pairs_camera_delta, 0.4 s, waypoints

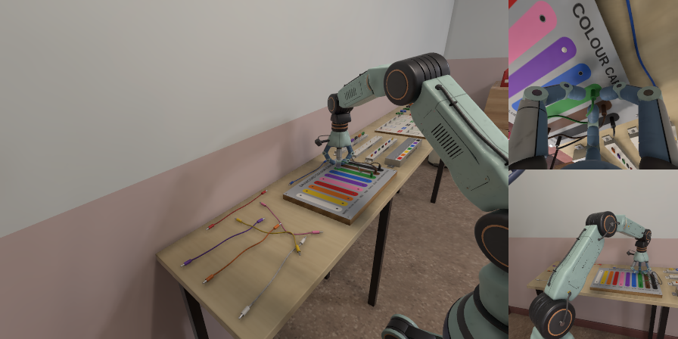R 340 -17 1045, 10 90 42, 25 -43 87, 23, tips 0 -21 133, 17 10 133, -17 9 132. Base. Camera 495, -9 -90 -42

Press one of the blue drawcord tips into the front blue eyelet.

position x=-16 y=-29 z=-18 grip=+3 thumb thumb_x=+0 thumb_y=+0 thumb_z=+0 index index_x=+1 index_y=+1 index_z=+1 middle middle_x=-2 middle_y=+1 middle_z=+1 | base forward=+0 left=+0 turn_left=+0.0
